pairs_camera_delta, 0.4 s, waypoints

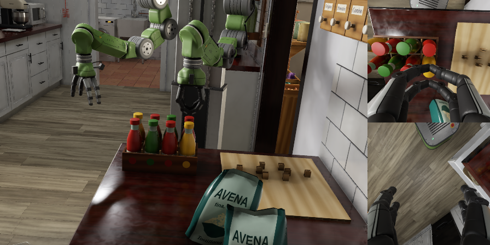R -409 -105 1552, -6 94 33, 69 28 -67, 126, tips 18 -74 147, 18 74 147, -18 74 147, -18 -74 147. L 20 -41 1270, -5 94 33, 100 6 -2, 0, tips 18 6 141, 18 -3 142, -18 -4 142, -18 6 142. Base. Camera 604, 6 -94 -33

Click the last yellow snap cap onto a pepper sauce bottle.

R: position x=+0 y=+0 z=+0 rotation rx=-0.1 ry=+0.0 rz=+0.0 index index_x=+0 index_y=+0 index_z=+0 middle middle_x=+0 middle_y=+0 middle_z=+0 ring ring_x=+0 ring_y=+0 ring_z=+0 | L: position x=-32 y=-44 z=+21 rotation rx=-0.1 ry=+0.0 rz=+0.0 grip=+126 thumb thumb_x=+0 thumb_y=+72 thumb_z=+5 index index_x=+0 index_y=-75 index_z=+4 middle middle_x=+0 middle_y=-75 middle_z=+4 ring ring_x=+0 ring_y=+73 ring_z=+4 | base forward=+0 left=+0 turn_left=+0.0
